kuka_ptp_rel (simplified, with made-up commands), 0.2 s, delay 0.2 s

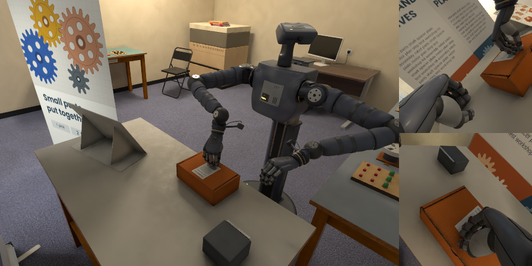R joints 86 18 -100 95 60 -61 66, 535 46 900, -14 2 -99, 92 38 -12, 4, tips 15 37 125, 21 56 125, 4 56 124, -13 58 122, -28 60 109. L joints 13 85 -40 128 -1 -23 74, 489 285 932, 48 -13 -87, -79 36 -49, 17, tips 15 -30 125, 21 -63 126, 4 -63 125, -12 -63 121, -28 -65 109. Torso joints 687. Base. Camera 1182 673 1559, -57 -66 -49, -77 63 3

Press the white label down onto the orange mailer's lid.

R: PTP_REL {A1 -0.08, A2 -0.06, A3 -0.03, A4 -0.10, A5 -0.04, A6 0.05, A7 -0.01}
R: GRIP(6.8)
L: PTP_REL {A1 -5.72, A2 2.96, A3 6.12, A4 -2.71, A5 23.53, A6 4.24, A7 -21.00}
